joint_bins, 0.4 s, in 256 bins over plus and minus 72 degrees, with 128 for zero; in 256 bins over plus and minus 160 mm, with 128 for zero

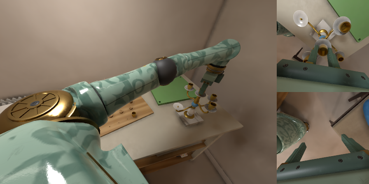R joints -2 8 25 113 139 138 72, 304 -399 772, 0 0 -100, 58 -82 0, 110. L joints 93 5 -68 30 111 -121 -19, 648 160 1040, -1 0 -100, 99 12 -1, 28. Torso joints 346. Base. Head 50 41. Camera 117 65 1391, 48 58 -66, 77 -64 0

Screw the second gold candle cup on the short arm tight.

128 128 128 128 128 128 128 255 128 127 129 125 127 128 116 40 128 128 128 128 128 128
